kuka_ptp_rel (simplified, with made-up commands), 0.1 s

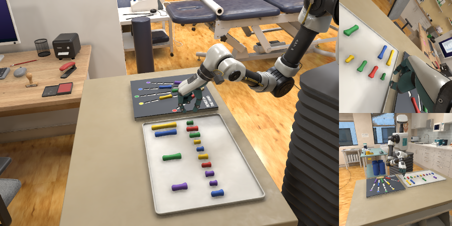R joints 7 18 119 -3 -93 26, 437 -353 859, -4 -8 -100, 90 -44 0, 11, tips 15 28 124, 15 65 125, 6 43 74, -10 40 66, -21 39 60. Torso joints 320. Base. Camera 957 502 1458, -39 -76 -52, -87 48 -6

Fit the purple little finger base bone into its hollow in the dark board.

PTP_REL {A1 2.28, A2 -3.03, A3 -1.73, A4 1.14, A5 0.99, A6 -7.06}
GRIP(11.8)
